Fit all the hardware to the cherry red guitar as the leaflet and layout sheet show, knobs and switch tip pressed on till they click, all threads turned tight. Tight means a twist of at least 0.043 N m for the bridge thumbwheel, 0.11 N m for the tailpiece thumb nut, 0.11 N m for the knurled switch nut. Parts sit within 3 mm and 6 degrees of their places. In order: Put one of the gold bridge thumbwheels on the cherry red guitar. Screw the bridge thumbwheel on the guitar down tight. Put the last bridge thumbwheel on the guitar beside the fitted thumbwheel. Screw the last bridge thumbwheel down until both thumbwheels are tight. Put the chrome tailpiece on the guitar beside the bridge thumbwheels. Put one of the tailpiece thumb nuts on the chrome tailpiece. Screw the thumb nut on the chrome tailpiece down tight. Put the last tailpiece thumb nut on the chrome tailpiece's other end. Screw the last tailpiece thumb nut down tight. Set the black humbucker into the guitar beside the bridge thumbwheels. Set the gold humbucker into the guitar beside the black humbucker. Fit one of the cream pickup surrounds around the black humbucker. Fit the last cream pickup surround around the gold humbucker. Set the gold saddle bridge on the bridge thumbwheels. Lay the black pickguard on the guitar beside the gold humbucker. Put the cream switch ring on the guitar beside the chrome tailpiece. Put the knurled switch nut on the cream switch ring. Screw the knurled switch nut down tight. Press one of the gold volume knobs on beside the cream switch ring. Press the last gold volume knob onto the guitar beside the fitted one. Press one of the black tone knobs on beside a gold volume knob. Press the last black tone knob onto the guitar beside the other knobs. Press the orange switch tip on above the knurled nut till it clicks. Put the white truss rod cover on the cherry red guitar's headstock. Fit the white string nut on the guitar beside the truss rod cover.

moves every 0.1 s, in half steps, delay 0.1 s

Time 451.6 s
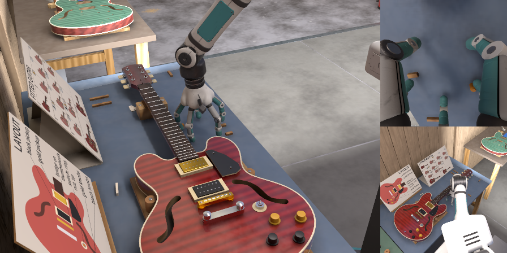C534 R502695536512599498430510571124t500430647i566479647m541556647r459556647l433478647e556557508

R515496521
R514498520
R511496517
R506496508
R503490501
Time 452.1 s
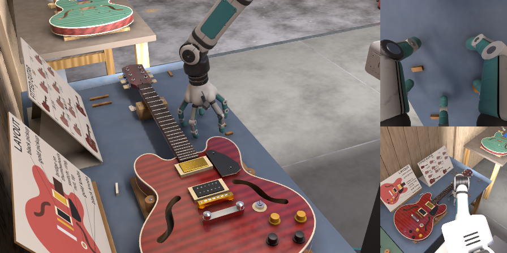C534 R505695542512599498430510571124t500430647i566479647m541556647r459556647l433478647e558557511

R502482499
R504478498
R504484498
hold
hold
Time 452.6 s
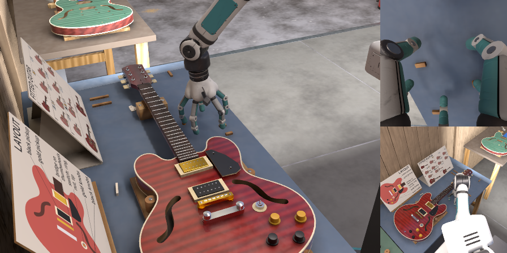C534 R505692542512599498430510571124t500430647i566479647m541556647r459556647l433478647e558554511

hold
R502486499t500504500i499500500m499499500l501500500
R500474500t500508500i496501500m497496500r502497500l504501500
R498472501t500511500i492502500m495494500r504494500l507502500
R496478500501502502500t500510500i490503500m494492500r506491500l510503500
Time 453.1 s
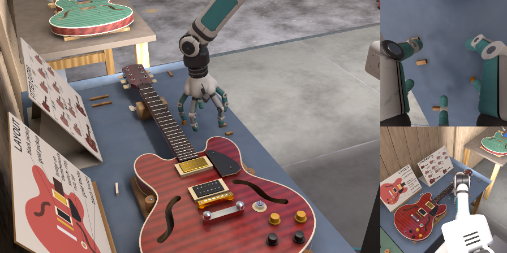C534 R504688542512599498430510571118t500435647i564479647m540554647r460555647l435479647e559553510

R490482503i489504500m493491500r506491500l511504500
R488486504499504503500t500504500i489504500m493491500r506491500l511504500
R487488505500504504500t500503500i489504500m493490500r507491500l511504500
R486490507503504505500t500504500i489504500m493490500r507491500l511504500
R485492505503504505500t500507500i489504500m493490500r507490500l511504500
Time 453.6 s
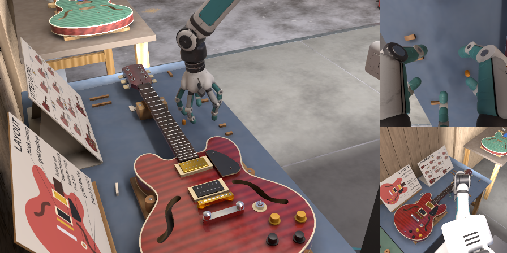C534 R501685543509600498432508573091t500444647i549484647m530542647r469542647l450484647e559551510

R485494505500504504500t500509500i488504500m493490500r507490500l512504500
R485496505500504504500t500511500i488504500m493490500r507490500l512504500
R483496506502504504500t500511500i488504500m493490500r507490500l512503500
R483498506502504504500t500511500i488504500m493490500r507490500l512503500
R483498506501502506500t500511500i488504500m493490500r507490500l512503500
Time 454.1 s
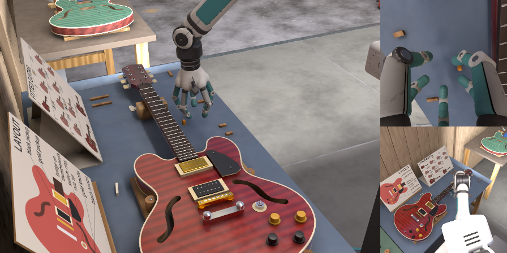C534 R496684545506600499435505576059t500458647i532490647m520528647r479529647l467489647e559552510

R485498505501502506500t500512500i488504500m493490500r508490500l512504500
R485498505500504504500t500512499i494502499m496495499r504494499l506502499
R485498505502504504500t500512500i494502499m496495499r504494499l506502499
R485500505502504504500i498500499m499498499r502498499l502501499
R485500505500504504500t500505497i488504495m493490495r508490495l512504495
